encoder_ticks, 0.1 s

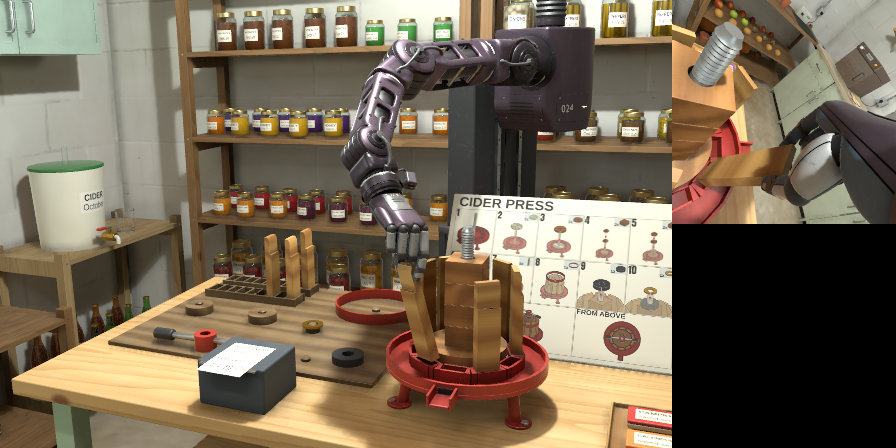R joints 0 92 -46 50 -3 33 98, 330 -687 225, 10 -8 -99, 98 -14 11, 18, tips 12 18 104, 12 60 105, 6 38 52, -9 36 47, -18 35 43. Torso joints 810. Base. Camera 1088 -1387 526, -78 59 -22, 60 80 -2
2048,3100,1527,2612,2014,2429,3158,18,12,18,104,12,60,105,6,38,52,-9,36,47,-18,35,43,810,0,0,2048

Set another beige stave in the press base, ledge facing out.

2052,3077,1551,2577,1962,2458,3180,3,17,54,88,19,24,88,6,38,52,-9,36,46,-18,35,43,810,0,0,2048
